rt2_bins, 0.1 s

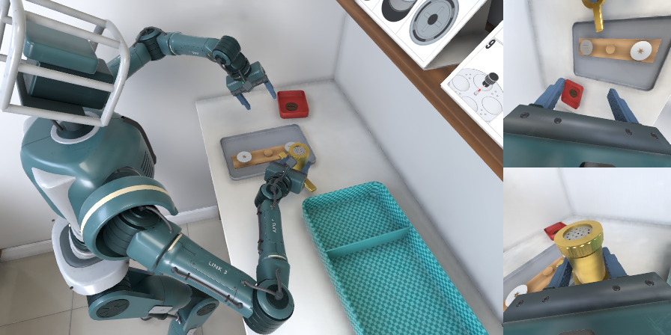R 554 -117 92, 84 48 -26, 50 -87 0, 53. L 542 83 203, 43 -13 -89, -79 43 -45, 80. Base. Camera 65 -679 902, 33 57 -75, 86 -52 -2

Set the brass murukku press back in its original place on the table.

0 149 131 128 129 128 124 154 128 128 128 128 128 128 70 128 128 128
